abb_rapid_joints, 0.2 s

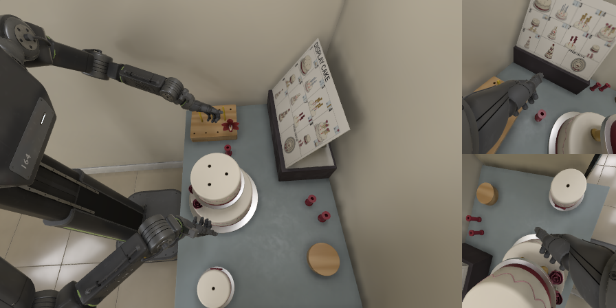R joints 9 36 -34 108 33 -62 153, 482 -139 233, 53 74 -42, 1 -50 -87, 0, tips 54 80 67, 20 67 88, 4 71 93, -11 66 89, -26 57 76. L joints 1 40 -24 99 34 -38 89, 497 221 209, 26 -74 -62, -73 -57 37, 0, tips 54 -80 67, 19 -67 88, 4 -71 93, -11 -66 89, -26 -58 77. Torso joints 927. Base. Camera 596 -308 953, -3 46 -89, 100 -7 -7
T_ROB_R: MoveAbsJ [9.0,36.3,-33.9,107.7,32.9,-62.1,152.6], vmax, fine, tool0;
T_ROB_R: g_MoveTo 0.0;
T_ROB_R: Set_thumb [54.4,80.3,67.1];
T_ROB_R: Set_index [19.6,67.2,88.2];
T_ROB_R: Set_middle [4.0,70.9,93.3];
T_ROB_R: Set_ring [-11.1,66.1,89.2];
T_ROB_R: Set_little [-26.4,57.1,76.2];
T_ROB_L: MoveAbsJ [1.2,40.4,-24.0,98.6,33.5,-38.4,88.7], vmax, fine, tool0;
T_ROB_L: g_MoveTo 0.0;
T_ROB_L: Set_thumb [54.2,-80.4,66.8];
T_ROB_L: Set_index [19.5,-67.5,87.8];
T_ROB_L: Set_middle [4.2,-70.9,93.1];
T_ROB_L: Set_ring [-11.2,-65.9,88.9];
T_ROB_L: Set_little [-26.2,-57.5,76.9];
Set_torso [926.8];
Set_base [0.0,0.0,0.0];

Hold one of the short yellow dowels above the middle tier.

T_ROB_R: MoveAbsJ [9.1,36.3,-33.9,107.6,32.9,-62.2,152.6], vmax, fine, tool0;
T_ROB_R: Set_thumb [54.4,80.2,67.1];
T_ROB_R: Set_index [19.7,66.9,88.3];
T_ROB_R: Set_middle [4.0,70.7,93.2];
T_ROB_R: Set_ring [-11.1,65.9,89.2];
T_ROB_R: Set_little [-26.4,56.5,76.2];
T_ROB_L: MoveAbsJ [-3.6,42.0,-21.5,99.7,30.4,-33.0,88.4], vmax, fine, tool0;
T_ROB_L: Set_thumb [54.1,-79.9,66.9];
T_ROB_L: Set_index [19.5,-67.6,87.8];
T_ROB_L: Set_middle [4.2,-70.8,93.1];
T_ROB_L: Set_ring [-11.0,-66.5,88.9];
T_ROB_L: Set_little [-26.2,-57.7,76.9];
Set_base [-0.1,0.2,0.0];
